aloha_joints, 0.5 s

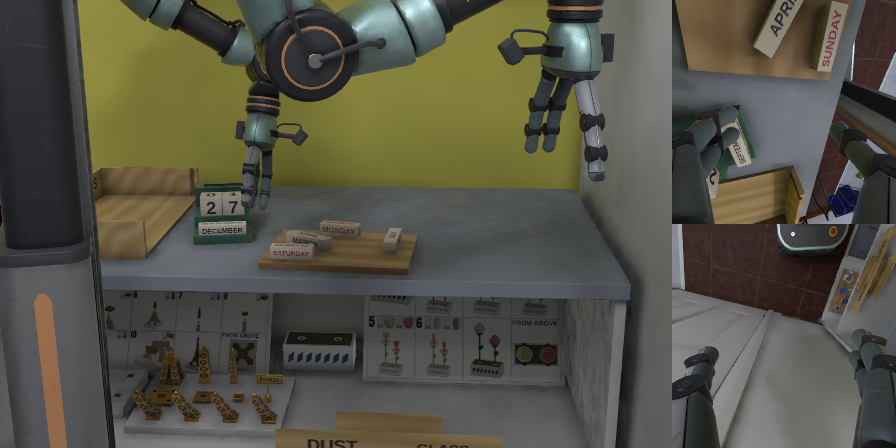R joints 15 -9 100 -10 -115 -92, 482 -188 288, 0 0 -100, 0 100 0, 126, tips 0 -75 146, 12 74 147, -12 74 147. L joints -32 44 91 58 -70 67, 187 421 94, -18 -24 -95, -27 -92 29, 91, tips 0 55 145, 12 -53 147, -12 -53 147. Torso joints 945. Base. Camera 21 -1159 519, 19 94 -29, 98 -20 -1
[-0.564, 0.764, 1.586, 1.020, -1.217, 1.165, 0.72, 0.000, 0.055, 0.145, 0.012, -0.053, 0.147, -0.012, -0.053, 0.147, 0.266, -0.166, 1.740, -0.176, -2.004, -1.601, 1.00, 0.000, -0.075, 0.146, 0.012, 0.074, 0.147, -0.012, 0.074, 0.147, 0.945, 0.000, 0.000, 0.000]

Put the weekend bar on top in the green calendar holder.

[-0.381, 0.677, 1.428, 1.142, -1.418, 1.726, 0.72, 0.000, 0.055, 0.145, 0.012, -0.053, 0.147, -0.012, -0.053, 0.147, 0.266, -0.166, 1.741, -0.177, -2.004, -1.602, 1.00, 0.000, -0.075, 0.146, 0.012, 0.074, 0.147, -0.012, 0.074, 0.147, 0.945, 0.000, 0.000, 0.000]
